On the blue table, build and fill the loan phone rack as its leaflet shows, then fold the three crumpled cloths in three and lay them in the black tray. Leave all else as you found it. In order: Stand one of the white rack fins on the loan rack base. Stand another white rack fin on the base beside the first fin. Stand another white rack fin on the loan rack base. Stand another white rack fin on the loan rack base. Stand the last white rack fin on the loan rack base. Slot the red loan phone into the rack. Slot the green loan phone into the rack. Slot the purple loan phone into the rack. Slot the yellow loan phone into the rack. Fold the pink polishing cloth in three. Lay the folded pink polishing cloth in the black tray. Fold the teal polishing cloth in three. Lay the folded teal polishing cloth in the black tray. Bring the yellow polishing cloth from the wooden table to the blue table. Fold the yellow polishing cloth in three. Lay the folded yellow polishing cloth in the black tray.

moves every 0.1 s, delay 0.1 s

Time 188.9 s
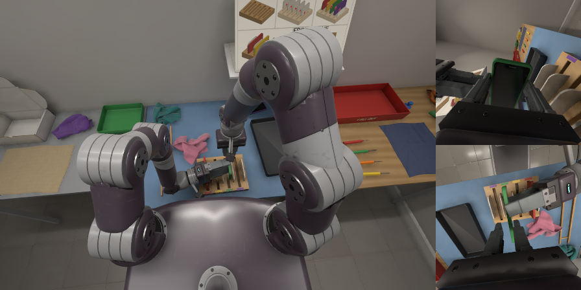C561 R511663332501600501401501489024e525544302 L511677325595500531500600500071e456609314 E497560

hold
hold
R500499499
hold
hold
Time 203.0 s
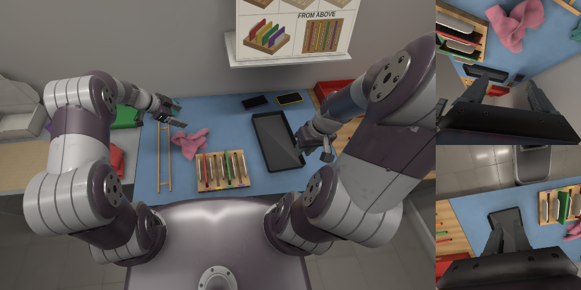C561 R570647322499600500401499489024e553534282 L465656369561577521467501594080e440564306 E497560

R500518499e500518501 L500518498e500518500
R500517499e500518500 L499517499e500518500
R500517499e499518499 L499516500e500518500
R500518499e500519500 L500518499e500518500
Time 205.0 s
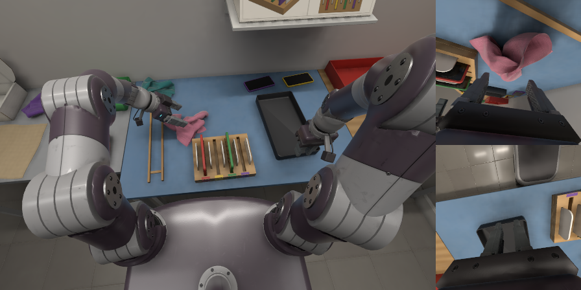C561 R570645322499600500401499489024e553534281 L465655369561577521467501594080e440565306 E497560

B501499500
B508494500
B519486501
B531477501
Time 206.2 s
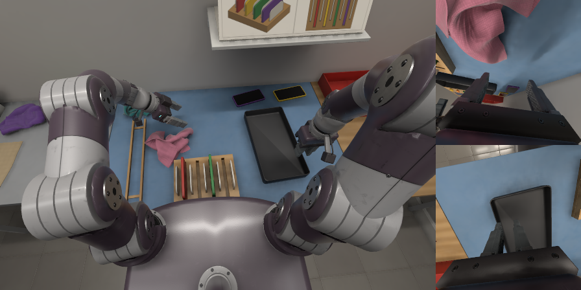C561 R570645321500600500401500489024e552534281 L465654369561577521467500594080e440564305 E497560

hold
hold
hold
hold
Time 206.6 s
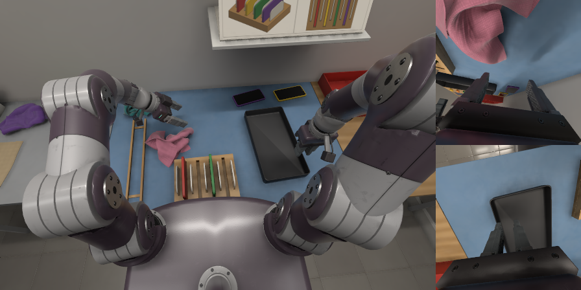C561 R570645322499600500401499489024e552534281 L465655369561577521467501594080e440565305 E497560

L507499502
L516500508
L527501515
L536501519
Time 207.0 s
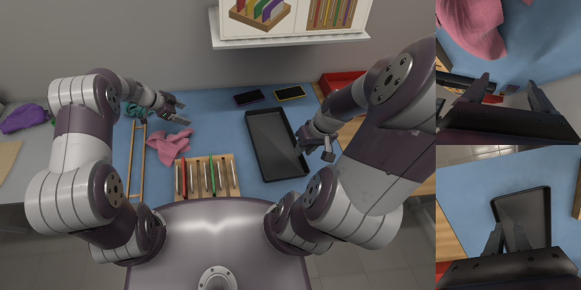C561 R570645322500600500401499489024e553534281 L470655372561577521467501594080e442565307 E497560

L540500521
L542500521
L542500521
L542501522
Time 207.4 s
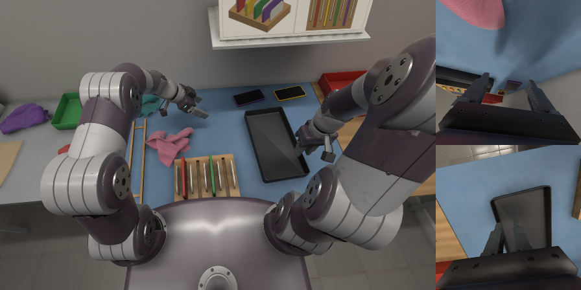C561 R570645322500600500401500489024e553534281 L488656381560577520467501594080e450568313 E497560

L542501523
L542500523
L542500522
L541500521502500499500
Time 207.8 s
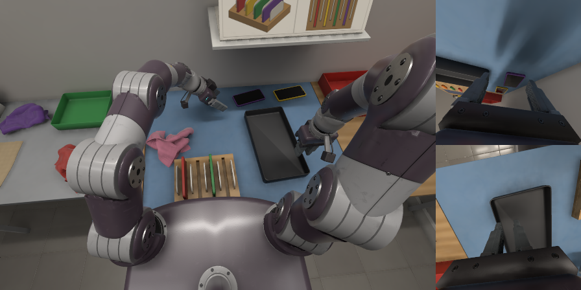C561 R570645322500600500401500489024e552534281 L506657391560577520467501594080e460574320 E497560

L538501521
L534503519
L527506517
L522507515
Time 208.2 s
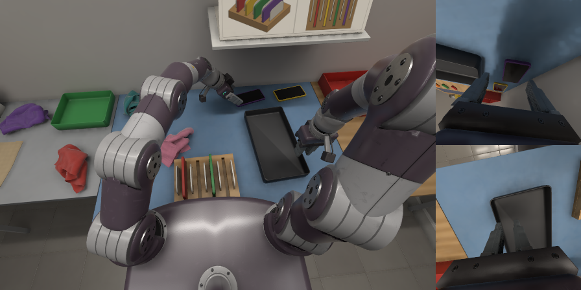C561 R570645322499600500401499489024e552534281 L522658400561577520468500595080e469583326 E497560

L519508515
L517508513
L512506510
L508503507
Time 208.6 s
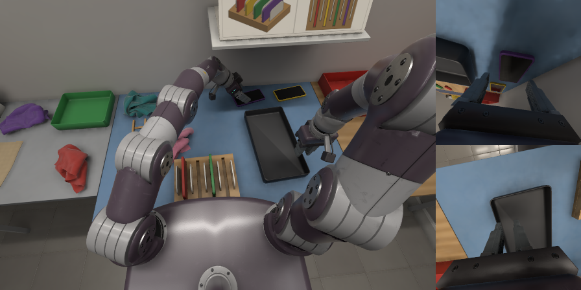C561 R570645322499600500401499489024e552534281 L531662406561577521468500595080e474595331 E497560

hold
L500499500
hold
hold
hold
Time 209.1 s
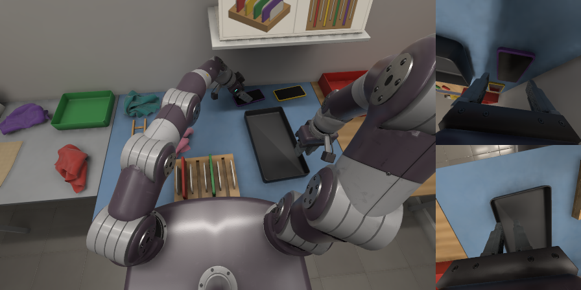C561 R570645322499600500401499489024e552534281 L532663407561577521467500595080e475599332 E497560

hold
L498499499
hold
L498499499
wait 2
L499499499500500500497
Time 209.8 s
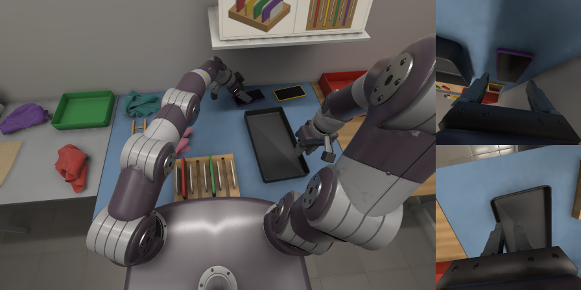C561 R570645322499600500401499489024e552534281 L532663407561577521467500595080e475599332 E497560

L499500499500500500497
L499502499
L499503500
L499504500
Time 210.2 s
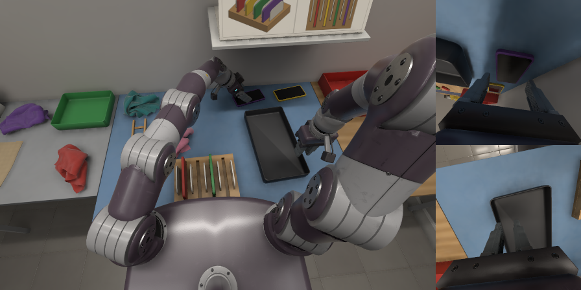C561 R570645322499600500401499489024e552534281 L532664407561577521467500595077e475599332 E497560

L498504500
L498504500
L499503500
L499503499
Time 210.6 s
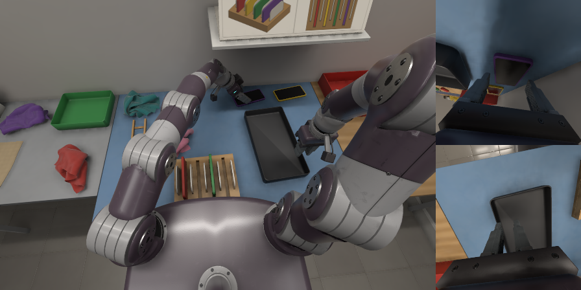C561 R570645322499600500401499489024e552534281 L532666408561577521467500595077e475601333 E497560

L499504499
L499504499
L499503499
L499503499
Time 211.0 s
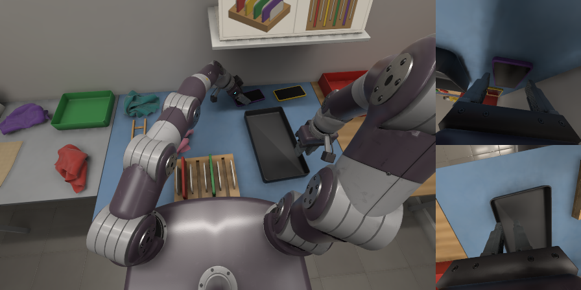C561 R570645322499600500401499489024e552534281 L532668408561577521467500595077e475603333 E497560

L499503499
L499503499
L499503499
L499503499
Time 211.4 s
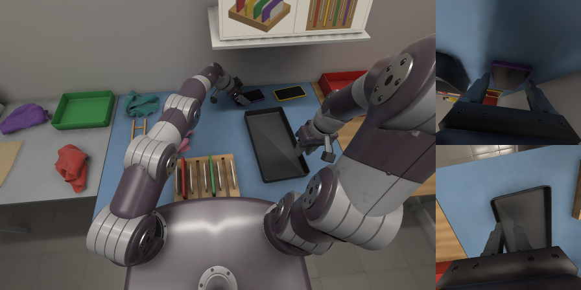C561 R570645322499600500401499489024e552534281 L531670408561577521467500595077e475604333 E497560

Re500500501 L499502499e500507499
L499502499
L499503498
L499499499
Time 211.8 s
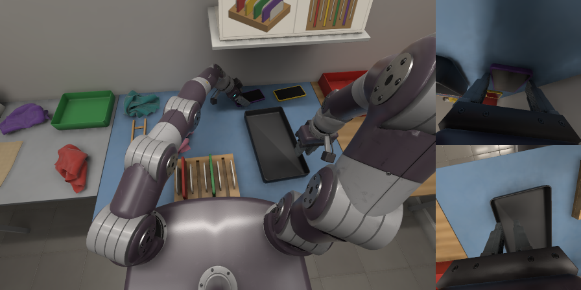C561 R570645322499600500401499489024e552534281 L531671408561576521467500595077e475607333 E497560

hold
hold
hold
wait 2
L500499499500500500480
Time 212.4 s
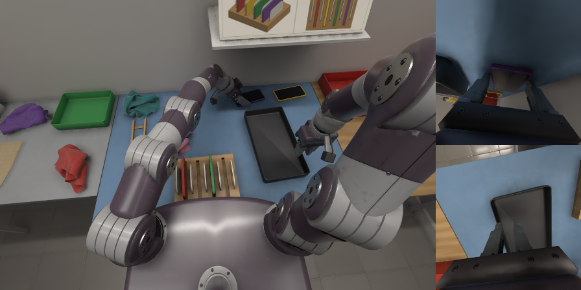C561 R570645322499600500401499489024e552534281 L531671408561577521467500594077e475607333 E497560

hold
hold
L499499498
hold
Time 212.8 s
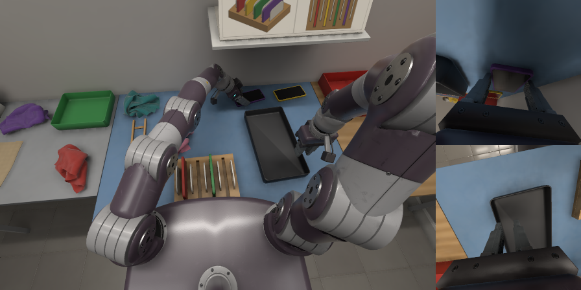C561 R570645322499600500401499489024e552534281 L532672408561577521467500594071e475607333 E497560

hold
L499498499
L498496499
L498493498
L497487498
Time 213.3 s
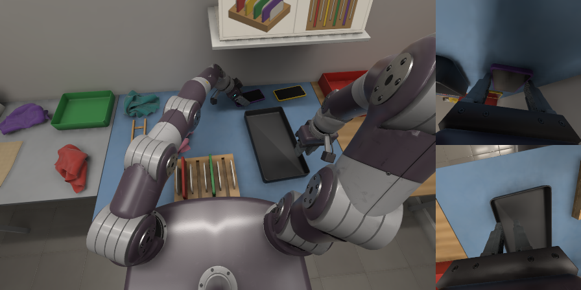C561 R570645322499600500401499489024e552534281 L531671408561577521467500594071e475606333 E497560

L495484497
L492482495
L488483492
L482484488
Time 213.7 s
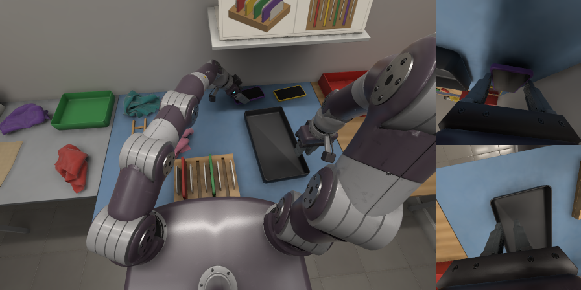C561 R570645321499600500401499489024e552534281 L529666407561577521467500594071e474599332 E497560

L477486484
L474487481
L472488479
L471491476
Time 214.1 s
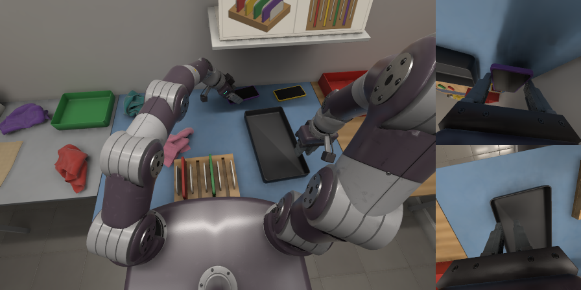C561 R570645321499600500401499489024e552534281 L520660401561576522467500594071e468586327 E497560

L469494473
L468496470
L467497469
Re500499500 L466498468e482485479
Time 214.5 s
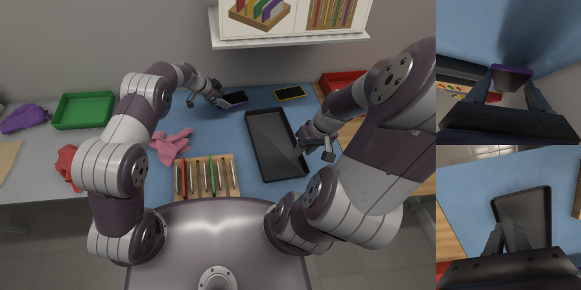C561 R570645322499600500401499489024e552534281 L507657390561576522467500594071e461575320 E497560

L467498469e483487478
L467497469
L467498469
L467498469
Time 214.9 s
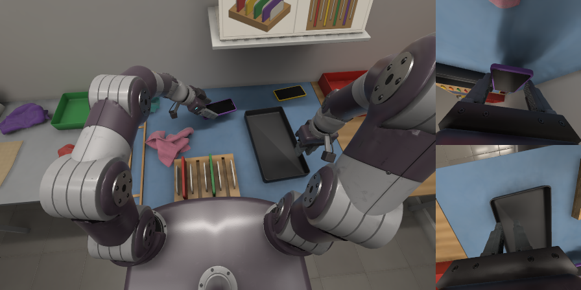C561 R570645322499600500401499489024e553534281 L493656377561576522467500594071e453568310 E497560

L469498471
L476498477
L484499484
L492499492
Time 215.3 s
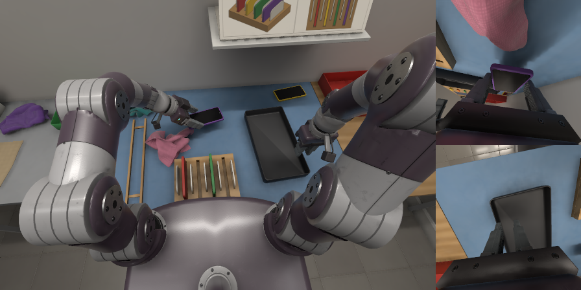C561 R570645322499600500401499489024e553534281 L480655365561576522467500594071e448563303 E497560

hold
hold
hold
hold
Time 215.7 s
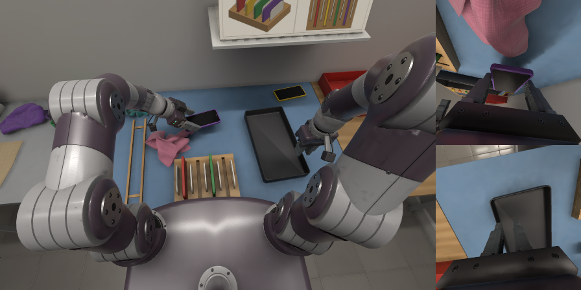C561 R570645322499600500401499489024e553534281 L478655364561576521467500594071e447562301 E497560

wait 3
R500498499 L500497499
R500494499e500494500 L500493499e500496498
R500488499e500488501 L500487499e500489499
R500482499e500483500 L500482499e500483500
R500478499e499481498 L500478499e500480499
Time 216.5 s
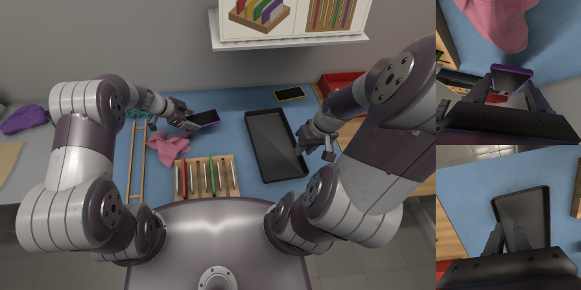C561 R570645322499600500401499489024e553534281 L478655364561576521467500594071e447563301 E497560

R499476499e499480497 L500476499e500479498
R499477499e499480498 L500476499e500479498
R500479499e500481499 L500478499e500480499
R500481499e500482500 L499481499e500481500
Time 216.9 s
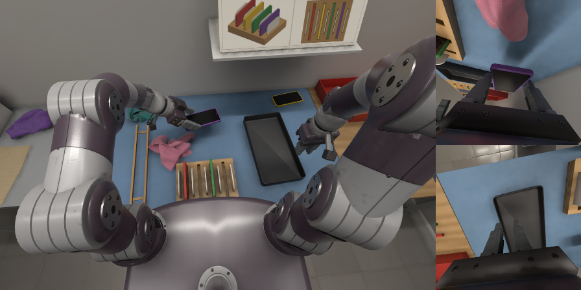C561 R570643322499600500401499489024e552534280 L478653364561576521467500594071e447562300 E497560

R500482499e500482501 L499482499e500482500
R500482499e501482501 L500481499e500482500
R500481498e500481500 L500480499e500481500
R500481498e500481500 L500480499e500481500
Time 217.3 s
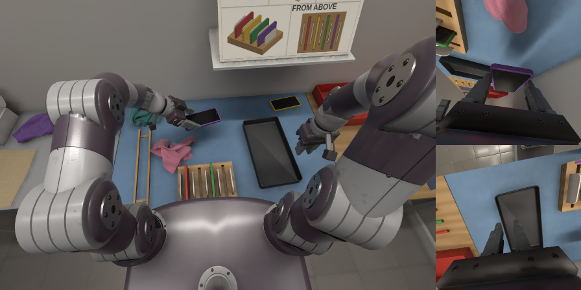C561 R570643322499600500401499489024e552534280 L478653364561576521467500594071e447562300 E497560

R500481499e500481501 L500481499e500482500
R500480499e500481500 L500480499e500481500
R499480499e500481499 L499479499e500480499
R499481499e500482501 L499481498e500481500
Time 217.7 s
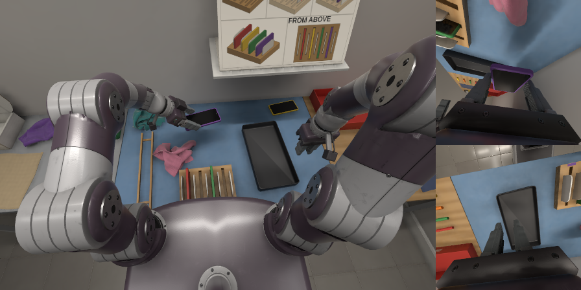C561 R570643322499600500401499489024e552534280 L478654364561576521467500594071e447562301 E497560

R500481499e500481500 L500480498e500481500
R500481499e500481501 L500480499e500482500
R500481499e500481500 L500480499e500482500
R500481498e500482500 L500480499e500482500
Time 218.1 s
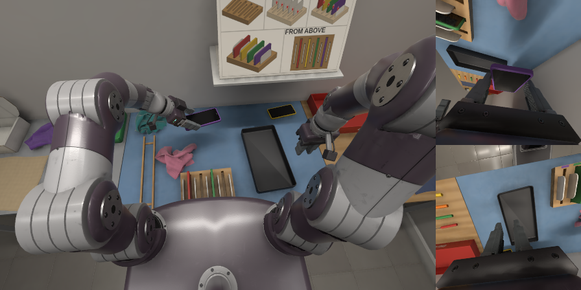C561 R570643322499600500401499489024e552534280 L478654364561576521467500594071e447562301 E497560

R500482498e500482501 L500482499e500482500
R500486499e502483504 L500486499e500484502
R500492499e502488504 L499491499e500490502
hold
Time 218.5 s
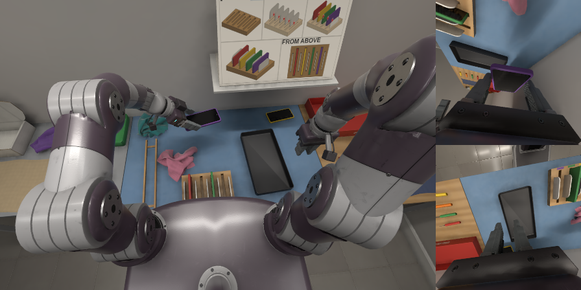C561 R571644322499600500401499489024e552534281 L478655364561577521467500594071e447562301 E497560

hold
hold
hold
hold
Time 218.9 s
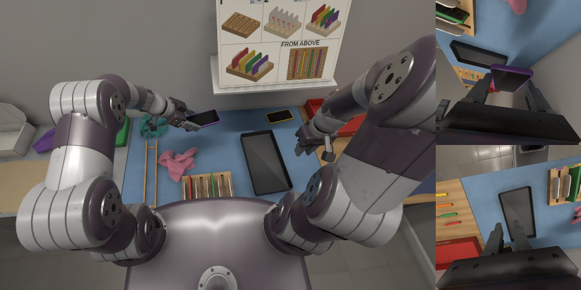C561 R570645322499600500401499489024e553534281 L478655364561577521467500594071e447563301 E497560

B496500500
B485500500
B470500499
B458500499
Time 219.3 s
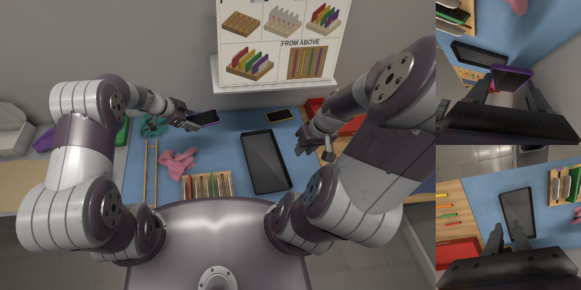C561 R571645321499600499401499489024e553534279 L478656363561577521467501594071e447563299 E497560

B455499499
L500497496 B461499499
B476500499
hold
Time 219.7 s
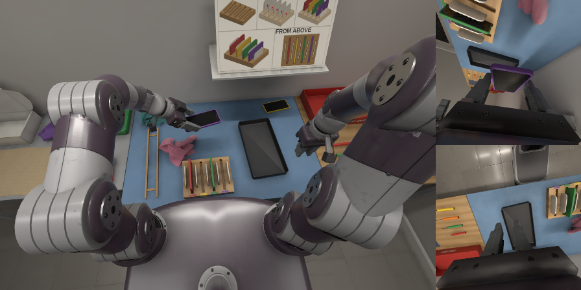C560 R571644322499600501401500489024e552534284 L478654364561576522467499594071e447562304 E497560

hold
R498501506
hold
hold
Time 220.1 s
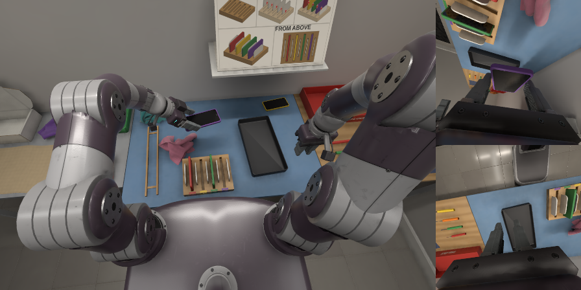C561 R570645321500600499401499489024e553534280 L478656363561577521467501594071e447563300 E497560

hold
hold
hold
hold
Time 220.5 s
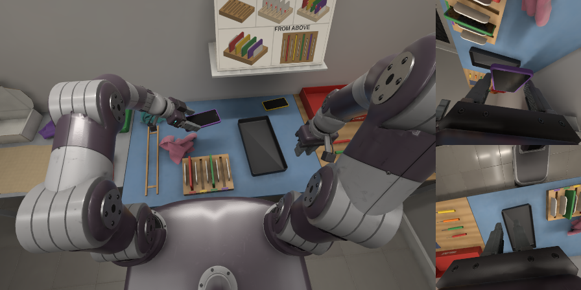C560 R570645322499600500401499489024e552534282 L478655364561576521467500594071e447563302 E497560

hold
L501499497499499498500
L502500495498497495500
L503503493496494492500
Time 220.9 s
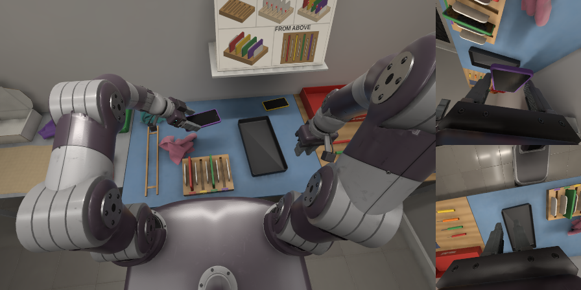C561 R570645322499600500401499489024e553534281 L478655363562576521467501594071e447563301 E497560

L504504492494493490500
L506505492493492489500
L506505492493492489500
L505505491493492488500
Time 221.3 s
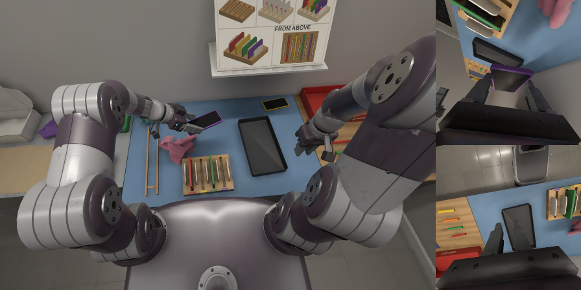C561 R570645322499600500401499489024e553534281 L480657361569569522458514590071e445565302 E497560

L505504491493492488500
L505504491493492489500
L506505491493492489500
L506504492494492488500
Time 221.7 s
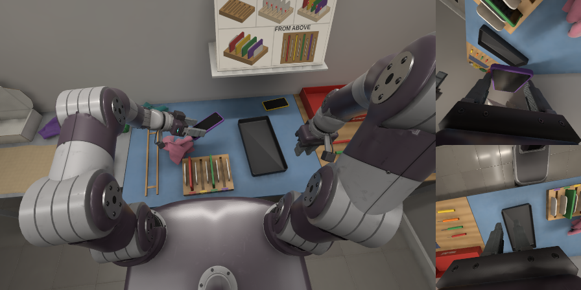C561 R570645322499600500401499489024e553534281 L483660357577559524451532581071e443569304 E497560

L505504492494492488500
L504504492493492488500
L505505491493492489500
L505504492493492489500
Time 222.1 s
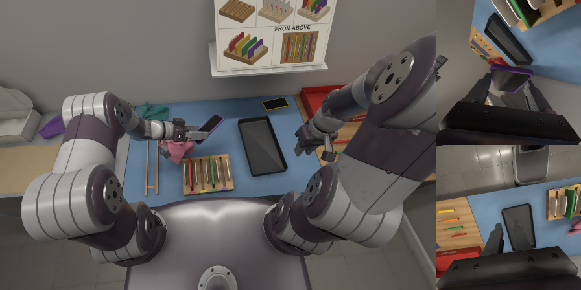C561 R570645322499600500401499489024e553534281 L485662354584547528449549570071e442574305 E497560

L505504492493492488500
L504505492494492488500
L504505492494492489500
L504504492493492489500
